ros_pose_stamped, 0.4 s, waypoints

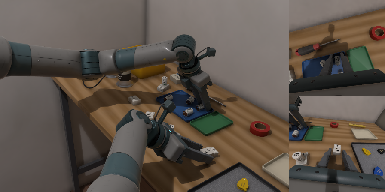R 699 300 818, 73 38 -57, 47 -88 1, 46. L 728 574 821, 36 22 -91, 54 -84 0, 31. Camera 584 -402 1392, -7 87 -49, 100 8 1
right_pose: {position: {x: 0.6990, y: 0.3001, z: 0.8176}, orientation: {x: -0.860, y: -0.216, z: -0.450, w: 0.110}}
right_gripper: {position: 0.0456}
left_pose: {position: {x: 0.7276, y: 0.5739, z: 0.8211}, orientation: {x: -0.937, y: -0.273, z: -0.208, w: 0.059}}
left_gripper: {position: 0.0305}

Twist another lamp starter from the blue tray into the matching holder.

right_pose: {position: {x: 0.6990, y: 0.3010, z: 0.8182}, orientation: {x: -0.860, y: -0.216, z: -0.450, w: 0.110}}
right_gripper: {position: 0.0000}
left_pose: {position: {x: 0.7278, y: 0.5739, z: 0.8215}, orientation: {x: -0.937, y: -0.273, z: -0.208, w: 0.059}}
left_gripper: {position: 0.0002}
